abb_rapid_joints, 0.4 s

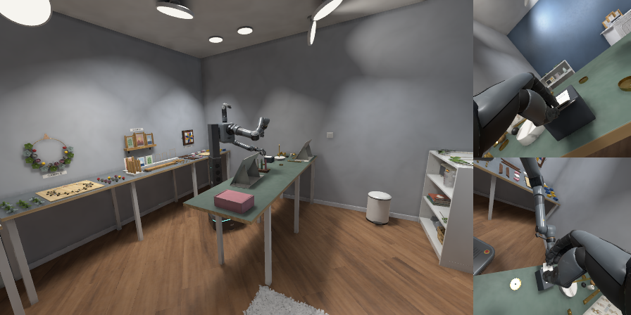R joints 38 65 -13 120 106 -87 -29, 484 -171 387, 1 0 -100, 9 100 1, 25, tips 16 26 124, 25 67 124, 6 68 125, -14 68 121. L joints 34 40 -64 87 44 1 6, 613 2 96, 35 -46 -82, -49 65 -58, 0, tips 17 -37 123, 24 -52 125, 6 -52 123, -13 -50 122. Torso joints 759. Base. Camera -789 -2378 649, 37 91 -20, 92 -39 -4
T_ROB_R: MoveAbsJ [37.8,64.6,-13.3,120.3,105.6,-86.8,-29.4], vmax, fine, tool0;
T_ROB_R: g_MoveTo 25.3;
T_ROB_R: Set_thumb [16.2,25.7,123.9];
T_ROB_R: Set_index [25.4,67.1,124.3];
T_ROB_R: Set_middle [5.6,67.7,124.7];
T_ROB_R: Set_ring [-14.4,67.5,120.9];
T_ROB_L: MoveAbsJ [33.7,39.6,-64.4,87.0,43.9,1.1,5.9], vmax, fine, tool0;
T_ROB_L: g_MoveTo 0.0;
T_ROB_L: Set_thumb [17.1,-37.0,122.9];
T_ROB_L: Set_index [23.9,-51.7,125.3];
T_ROB_L: Set_middle [5.6,-52.3,123.4];
T_ROB_L: Set_ring [-12.8,-50.0,122.0];
Set_torso [758.9];
Set_base [0.0,0.0,0.0];

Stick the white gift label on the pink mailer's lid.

T_ROB_R: MoveAbsJ [37.9,64.7,-13.3,120.4,105.6,-86.8,-29.3], vmax, fine, tool0;
T_ROB_R: g_MoveTo 25.4;
T_ROB_R: Set_thumb [16.3,25.6,123.9];
T_ROB_R: Set_index [25.4,67.2,124.3];
T_ROB_R: Set_middle [5.6,67.8,124.7];
T_ROB_R: Set_ring [-14.1,67.4,120.9];
T_ROB_L: MoveAbsJ [33.6,40.1,-63.8,88.1,43.7,0.0,6.2], vmax, fine, tool0;
T_ROB_L: Set_thumb [19.0,-50.0,118.7];
T_ROB_L: Set_index [22.8,-39.2,120.2];
T_ROB_L: Set_middle [5.6,-49.3,122.3];
T_ROB_L: Set_ring [-12.8,-45.7,119.9];
